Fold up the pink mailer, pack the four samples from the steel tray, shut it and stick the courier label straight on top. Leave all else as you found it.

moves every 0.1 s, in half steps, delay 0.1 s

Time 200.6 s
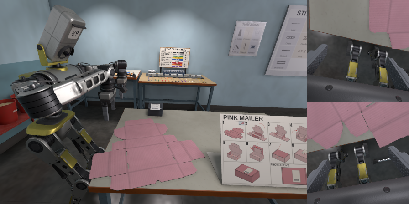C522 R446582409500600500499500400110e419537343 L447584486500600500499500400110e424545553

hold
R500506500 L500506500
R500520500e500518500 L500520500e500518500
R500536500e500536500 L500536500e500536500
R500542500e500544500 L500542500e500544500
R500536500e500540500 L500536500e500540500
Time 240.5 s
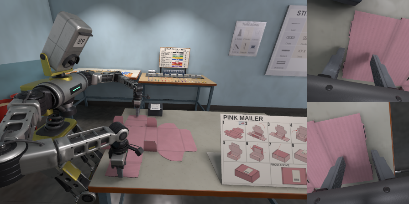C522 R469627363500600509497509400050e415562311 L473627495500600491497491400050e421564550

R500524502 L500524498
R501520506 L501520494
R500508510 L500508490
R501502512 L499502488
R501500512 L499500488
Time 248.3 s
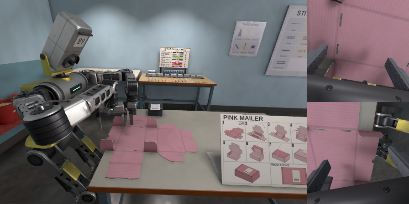C522 R450596401498600510402500479110e434545326 L471609442500600501497501400110e452552512

R462574494498540500500 L499576488
R467598489492516500500e501532496 L499576488
R475586489492502502500 L500558492
R489542494496500501500 L499526496
hold
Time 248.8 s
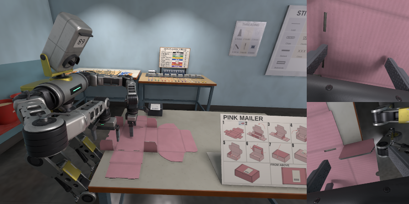C522 R441616399500600507400500503110e433553324 L471627439500600501497501400110e453563508

hold
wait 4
R502498500
hold
hold
hold
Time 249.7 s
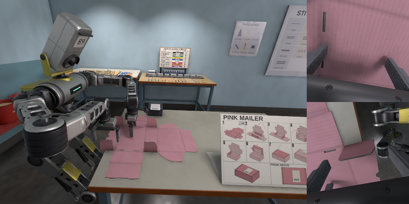C522 R442616399500600507400500503110e433553324 L471627439500600500497500400110e453563508

R499496455500500500460 L502498528498500500460
R498492415500498500460 L503494554498500500460
R505492407500490500460 L502492565496500501460
R514498423500476498473 L502492565496500501480
R529504445499454496500 L502494565
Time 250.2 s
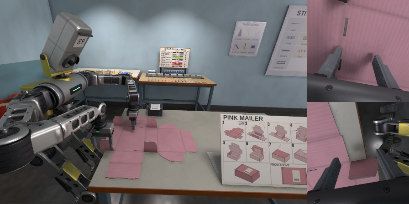C522 R442614383500600507400500498054e419554313 L471626450500600498497498400050e449562518

R538508459499436496500 L503492563498498500500
R544510468499428494500e493500495 L504494565498498500500
R547510472501428494500e500498502 L502494565496500501500
R547512472501426494500e502498502 L502496565
R547512472501426494500 L502498565498500500500
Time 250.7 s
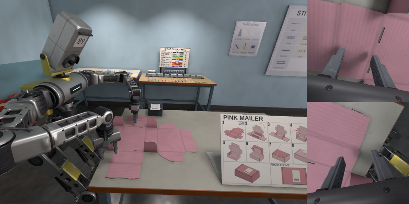C522 R454617372500600508419505441050e413554309 L472624468500600495498495400050e440560533

R547510472501426494500 L502500565498500500500
R545510472501426494500 L502502565498500500500
R543514472499426494500 L501504563498500500500
R543520472499430494500 L503508561496500499500
R535536474501446494500 L502516557
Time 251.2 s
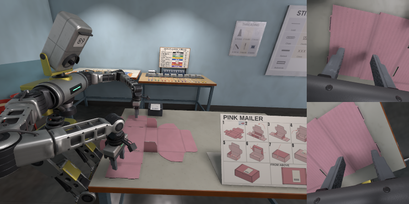C522 R466620365500600508476508403050e415555310 L472625486500600493497493400050e429560544

R522548477501466496500 L500520549
R511534485500484498500 L500516529
R505512495
R500502500
R498500500500500500500
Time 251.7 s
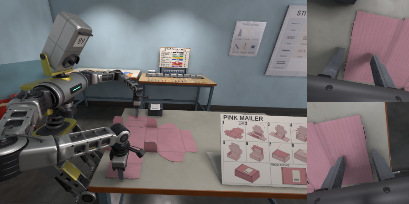C522 R470628361500600509498509400050e416558311 L472628494500600492497492400050e422561549

hold
R500500500
hold
R500506500 L500504500
R500514500 L500514498
R500518502 L499518496
R501514504 L501514496
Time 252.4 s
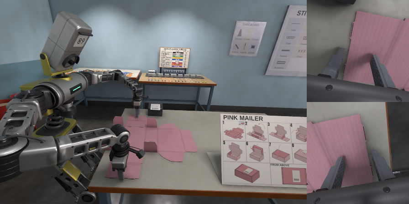C522 R470629361500600509498509400050e416559311 L472629494500600492497492400050e422561549

R501508506 L501508494
R500502510e507492503 L498504492
R501502514 L499504488e509496494
R501502514 L499504484
R500500510 L499502484
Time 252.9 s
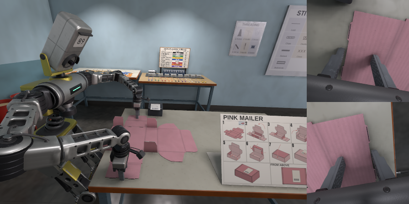C522 R470631363500600508498508400050e418558312 L473631493501600493498493400051e424562548

L499502486496500501500
hold
hold
R500496510 L499498488
R501490514 L499492488
R501484514 L500486490
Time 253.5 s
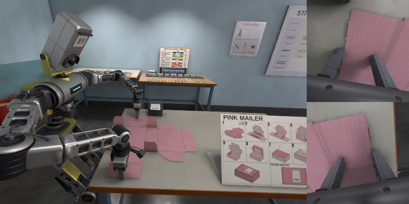C522 R470631363500600507497507400052e418558312 L473631492500600494498494400052e425561547

R501482514 L499482488
R499476515512498499500 L499476486488502501500
R499470516520498498500 L499470484480502500500
R500466520524500499500 L498466480473500500500
R501464522529500500500 L499464478471500500500
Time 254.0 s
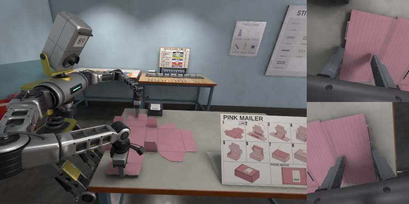C522 R470625364500599512498512401052e416557311 L473626492500599488498488401052e423560549

R501466526531500500500 L499466474472500502500
R502468528529502500500 L500468471472498502500
R502474530522504499500 L500474469478496503500
R502480530515504501500 L500482469484496503500
R501492524 L499492476490498502500
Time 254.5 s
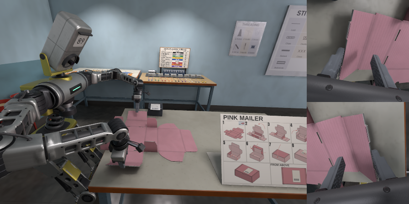C522 R471616368501595532496532405052e412556309 L473616488500595469500469405051e418559552

L499502484
hold
R500506508
hold
R500506500 L500506498
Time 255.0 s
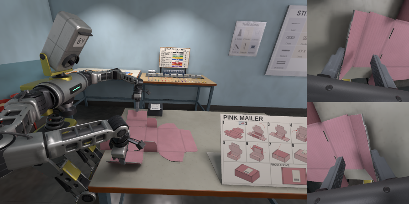C522 R471614370501594534494534406051e413556309 L473614486500594466501466406051e419559552

R499506478502498500500 L500504520498502500500
R498510460498496498500 L500510539502504500500
R497526458493496497500 L500528541507504496500
R500546469489496498500 L500548531512504498500
R501560484486498501500 L499558516512502499500
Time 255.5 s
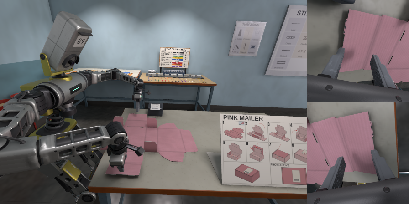C522 R470619362501595531497531405050e409557308 L473619493500595470498470405050e416559553

R499552494488500501500 L501552506512500499500
R500528500494500499500 L500530500
hold
hold
hold
R499508504 L499508496
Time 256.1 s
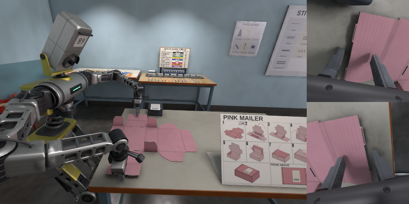C522 R470627361501597524498524403050e412559309 L473627494500597476498476403050e417562552

R500516508 L499514488
R501514514 L500512482
R502502518502500500500 L500502480498500500500
R501486516512502499500 L501488484488498501500
R502472508521504502496 L500472492478496501496
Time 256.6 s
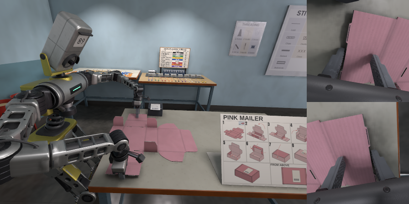C522 R471629364501597525498525403050e413560309 L473629491500597476498476403050e419563551

R501466514521506502500 L501464485478494503500e488486509
R502466520513506501489e498488498 L500466480488496502491e498488502
R501470524498498500500 L499470478502502500500e513492493
R500474527487492497488 L497478474512508498488
R498484529479494498500 L500484471520506496500
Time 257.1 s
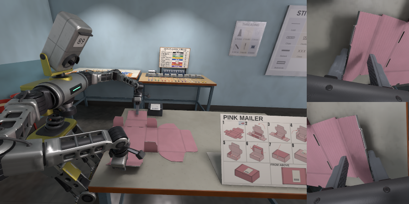C522 R471621368501594535495535406038e412558309 L473621488499594466501466406038e418561552

R500492529473498500484 L500490471526502497484
R499496525471498500500 L501494475529500500500
R500498518474500501500 L500496482527500500500
R500500510484500501500 L500498490516500499500
hold
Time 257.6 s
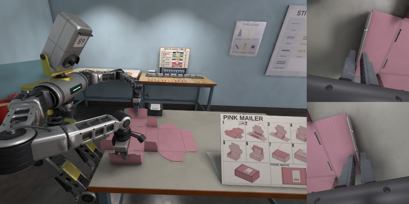C522 R471618374500599513498513401011e422555314 L472619481500599487498487401011e428558545

L500500500
R500500502500500500489 L500500500500500500489
hold
hold
R500502498500500500500
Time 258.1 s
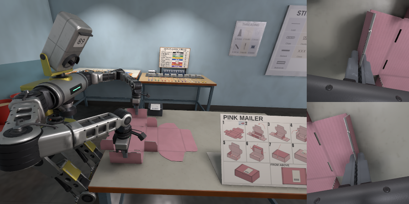C522 R471618375500599510498510401002e423555315 L472619481500599489498489401002e429558544

hold
hold
R500498500 L500496500502500502500
R501486504494500499500 L501484496506500501500
R500472510490500500500 L500470490510500500500
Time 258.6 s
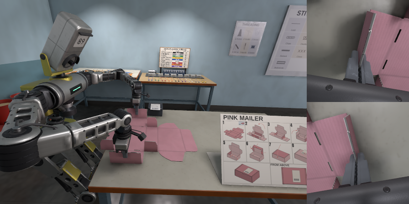C522 R471618375500599511498511401002e423555315 L472618481500599489498489401002e429558544

R500462518488500501500 L498462482512500499500
R501456526488500501500 L498458472513500501500
R502458536488500501500 L500458461513500501500
R501460543488500501500 L499460457512500499500
R501464551488498501500 L498466451512500499500e539474451
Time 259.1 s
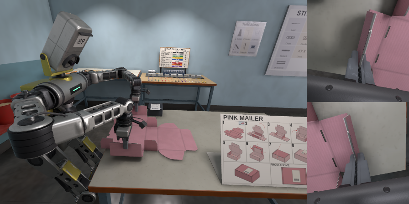C522 R471608380500600499497499400002e430550321 L472608475500600501498501400002e437553537

R501470555488498501500 L499470445512500499500e540470440
R502478559490500500500e541472557 L498478443512500499500
R501484555490500500500e536478556 L499486445510500500500
R499492535 L499492465
L499498488500500500500
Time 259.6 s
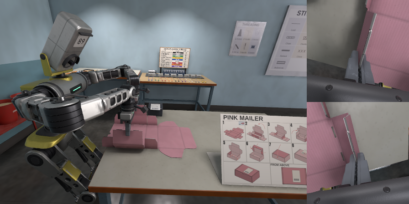C522 R471601394500599486498486401002e441543336 L472601461501599514498514401002e447546521

R500502502
R500502502
R500502502502500500524 L500500498498500500524
hold
L500500500
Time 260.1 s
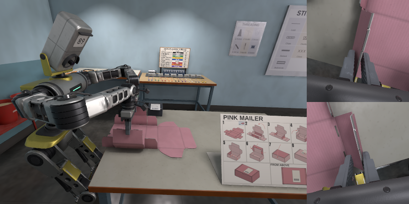C522 R471601396500599485498485401026e442543338 L472601460501599514498514401026e448546520

hold
R498494500502500500540 L500496500
R495466503502508502540 L500476498
R487440507502520502540 L501458494500500500540
R474452514506548499540 L500466482496500501540
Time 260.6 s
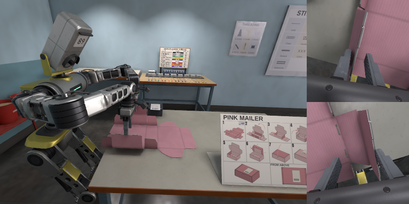C522 R470596396499599487493487401081e442542337 L472598459501599514498514401026e447545520

R463484516510574500515 L499490474490500500540
R457506519513586501500e486494481 L499514467484500501540
R456512522512588499500 L498532464482500502532
R456510522512588499500 L499548467486500501500
R454512522513590501500 L498556472
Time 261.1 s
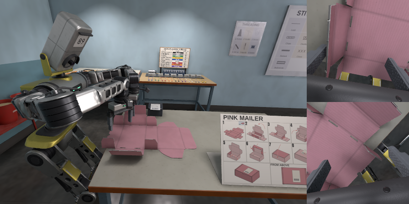C522 R460593401495600499430496428110e439538334 L472599451500600502498502400110e448546519

R454514522513590501500 L499564478498500498500
R455518520512586499500 L501566484
R460534513508570498500 L500570490
R462558504502550500500e496510493 L499582488
R468588494496526501500 L500602492
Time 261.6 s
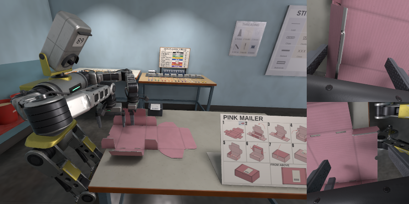C522 R447600405500599511400501494110e435540329 L472611446502600504498504400110e451553514

R511496502500496502500 L507498505498500500500
hold
L504434499499500496500
hold
hold
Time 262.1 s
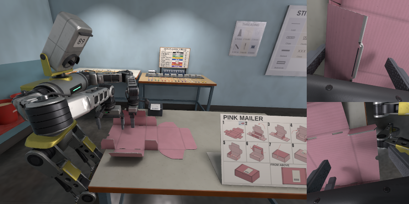C522 R447601406500599511400500496110e435540328 L472612446502600504498504400110e451555513

hold
hold
hold
R499502484 L500454500
R499504467 L500406500
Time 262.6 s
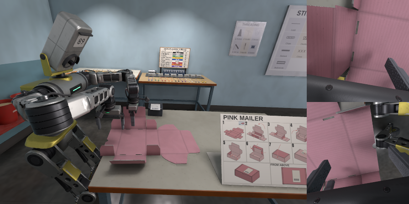C522 R447601405500599511400500496110e435540328 L472611446501600504498504400110e451553513

R498506460 L500386498
R498506460498498500500 L501396494
R498506462 L499426467498498500500
R498506462 L497462439496494501500
R498508464 L499510427497492503500
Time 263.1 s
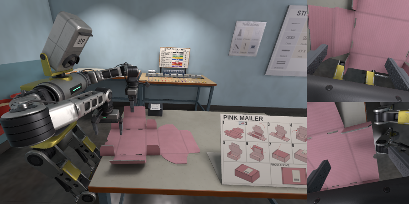C522 R447603395499599511400500495110e428543320 L472586441502600503500503400110e451541510

R498512470498500498500 L502550434495490503500
R499520478 L502584463
R499526484498500500500 L501602487
R498532490496500501500 L500610498e504546501
R499538494 L498612500e503548503
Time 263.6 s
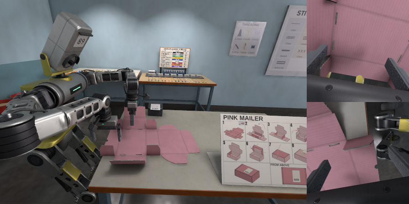C522 R446608388500600509400500495110e422546315 L472604430500600500505500400110e455549500

R499540496496500499500 L498610500
R499536496 L500604500
R498522498 L500564500
hold
R500500500
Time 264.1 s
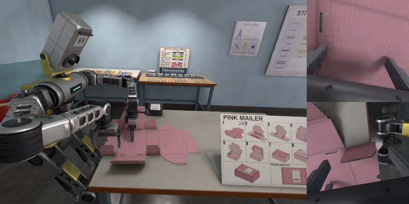C522 R446616387500600507400500495110e423549316 L472628430500600500505500400110e455561499

hold
hold
hold
R502518498496498501500 L500510500500498500500
R502536498492498500500 L500520498
R504540499 L500522498
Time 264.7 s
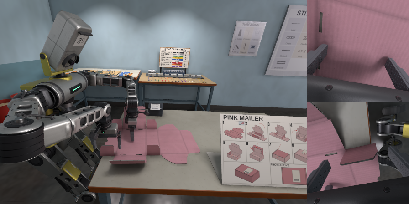C522 R446619387500600505400500495110e424550316 L472629430500600500506500400110e455562499

R508532500e509508506 L500516500
R515520501e507502505 L500514500
R516512501e508502507 L500522500
R519504502e508502507 L500530500
R521496502e505498503 L500538500
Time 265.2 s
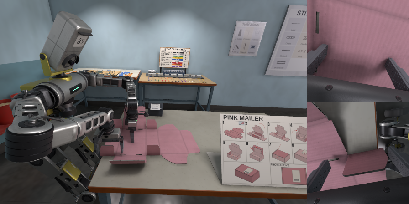C522 R449625387500600503400501494110e427552319 L472631430500600500506500400110e455563499

R518486500e503492503
R522476499 L500540500
R527472500
R529472500
R533474501
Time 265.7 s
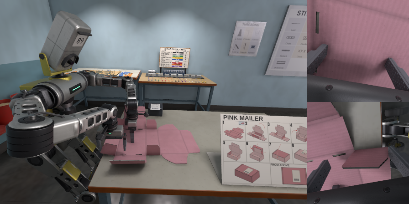C522 R453620387499600503400500494110e428550320 L472631430501600500506500400110e455563498

R537474500
R543476501
R545478501
R547484502
R549488500
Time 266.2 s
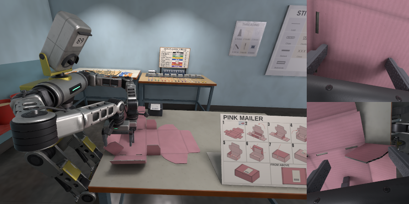C522 R461613388499600503400499494110e430548322 L472631430501600500506500400110e455563498

R551494499
R551498501502500498500
R551504501503500497500
R549510500503500497500
R549516498504500499500
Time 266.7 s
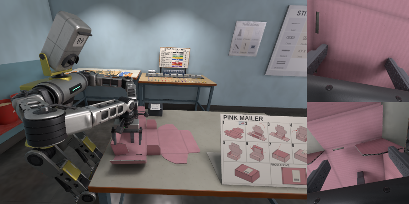C522 R472612388499600505400500494110e434547325 L472631430501600500506500400110e455563498

R547512500506500499500
R545478499510500498500e503488505
R549446498514500497500
R574454501510500498500
R599488504
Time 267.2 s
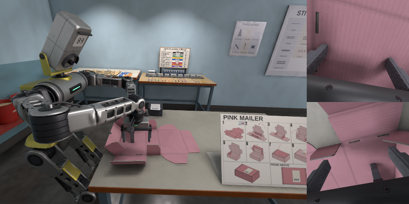C522 R484605388500599513400501494110e436546328 L472631430501600500506500400110e455563498

R597524506498500500500
R577550504494502499500
R544584503487502499500
R517602503483500497500
R504572501487500499500
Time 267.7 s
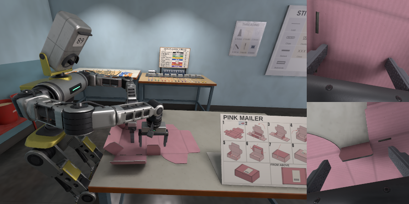C522 R503617390500600507400500495110e446551342 L472631430501600500506500400110e455563498

R502528500
hold
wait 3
R504504499
R506506499
hold
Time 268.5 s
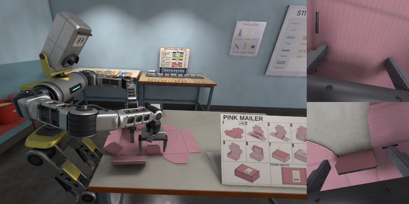C522 R502623390501600503400501495110e447554344 L472631430501600500506500400110e455563498

hold
hold
R492510500
R482514500
R481510498
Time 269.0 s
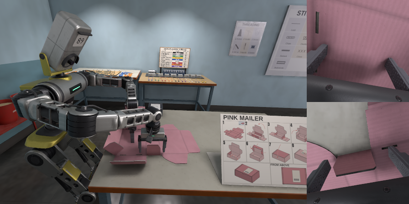C522 R501624390501600503400501495110e447555344 L472631430501600500506500400110e455563498

R485500499
R487486499
R484478499501500504500
R479474498500500508500
R477474499499498513500
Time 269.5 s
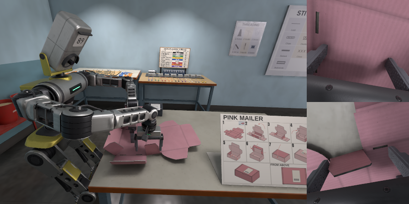C522 R497621390501600503400501495110e445553340 L472631430500600500506500400110e455563498

R475474499499498513500
R471476500501500514500
R467476497499500515500e494482493
R463478498499500515500e494482493
R460482496499500516500
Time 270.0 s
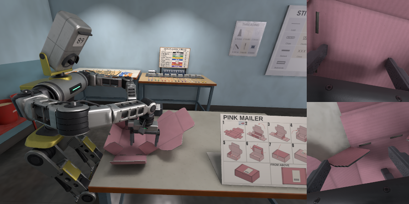C522 R490612389492600502400492495110e444549338 L472631430500600500506500400110e455563498

R458486495499500516500
R456490495499500516500
R456494495501500516500
R456498493501500514500
R454502495502500512500
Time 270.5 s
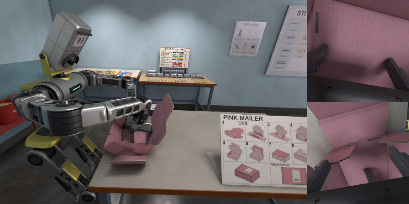C522 R479608388481598503402481495110e441547335 L472631430501600500506500400110e455563498

R456510495504500509500
R456516495504500507495
R460518494502498508500
R468518494
R481518496501498496500
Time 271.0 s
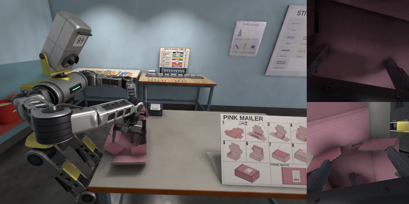C522 R468609387477597505403478494106e437548328 L472631430501600500506500400110e455563498

R491520498501498487500
R508514498501500485500
R527508500501502485500e498494498
R535508501501502485500
R535510501501502484500
